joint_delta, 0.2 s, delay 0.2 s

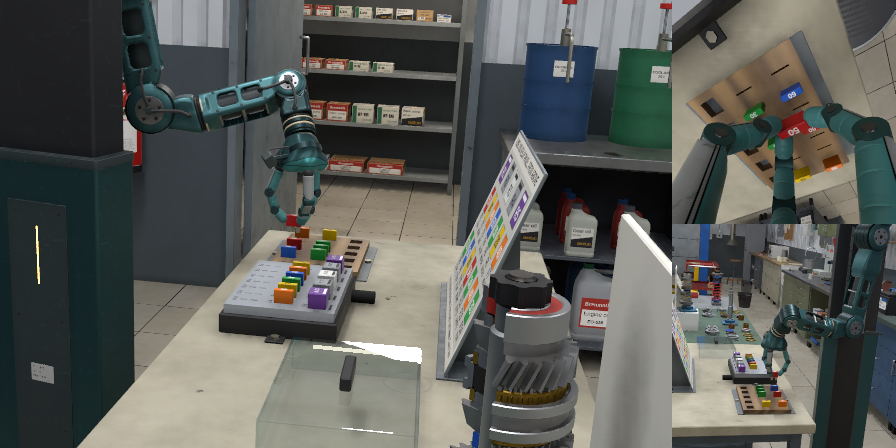R joints 64 3 104 -38 -93 -112, 168 -329 98, 1 0 -100, 74 67 0, 18, tips 0 -11 152, 26 15 152, -10 6 152. Torso joints 812. Base. Camera -1278 -896 480, 92 31 -25, 33 -94 5

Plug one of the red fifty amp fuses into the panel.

R666534486551574359484t500522487i473484486m528483478 B500500500
